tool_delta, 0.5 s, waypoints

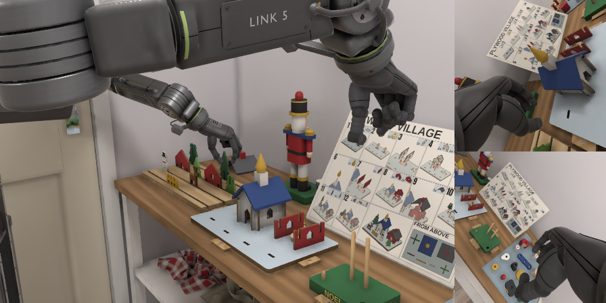R 176 163 604, 0 100 0, 69 0 72, 24, tips 13 14 91, 14 65 91, 5 36 62, -9 34 55, -18 33 50. L -14 368 1236, 17 97 18, -98 15 14, 20, tips 12 -23 104, 19 -55 105, 5 -55 105, -8 -34 55, -18 -33 50. Base. Camera 1280, -1 27 96, 100 4 0

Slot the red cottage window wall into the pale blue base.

R500500500500500500501t500500500i500500500m500500500r500500500l500500500 L349561536483512430500t500499500m500500500r500500499l500500500 B500500500
